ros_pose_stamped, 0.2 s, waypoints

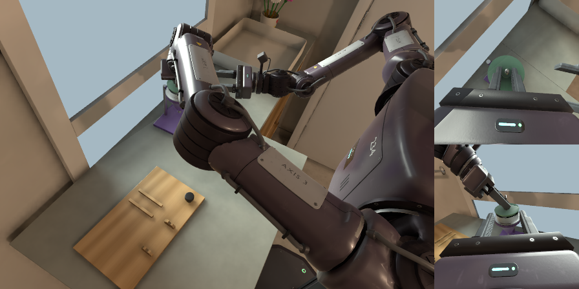R 551 -241 217, 91 40 -9, 40 -92 0, 54. L 643 -196 202, 33 -48 -81, -83 -55 -1, 19. Base. Camera 269 407 757, 21 -60 -77, -88 -46 12
right_pose: {position: {x: 0.5509, y: -0.2411, z: 0.2169}, orientation: {x: -0.723, y: -0.151, z: -0.660, w: 0.139}}
right_gripper: {position: 0.0539}
left_pose: {position: {x: 0.6430, y: -0.1957, z: 0.2025}, orientation: {x: 0.838, y: -0.451, z: 0.271, w: 0.142}}
left_gripper: {position: 0.0194}
base: {forward: 0.0000, left: 0.0000, turn_left: 0.000}

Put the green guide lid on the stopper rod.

right_pose: {position: {x: 0.5508, y: -0.2410, z: 0.2170}, orientation: {x: -0.723, y: -0.151, z: -0.660, w: 0.139}}
left_pose: {position: {x: 0.6432, y: -0.1957, z: 0.1935}, orientation: {x: 0.838, y: -0.451, z: 0.271, w: 0.142}}
left_gripper: {position: 0.0000}
